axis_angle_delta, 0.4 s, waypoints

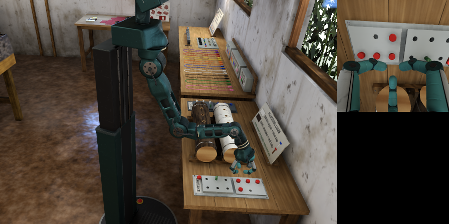R 545 61 82, -1 0 -100, -99 15 1, 31, tips 0 -24 136, 21 12 136, -20 12 136. Base. Camera 533 -1090 1063, -27 81 -51, 94 35 5

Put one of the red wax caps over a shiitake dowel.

position: 0.3 -0.2 -7.0; rotation: -0.10 -0.44 0.90 0.7; gripper: 3.0; thumb: 0.0 0.0 -0.1; index: 0.0 0.0 0.0; middle: 0.0 0.0 0.0
base: 0.0 0.0 0.0
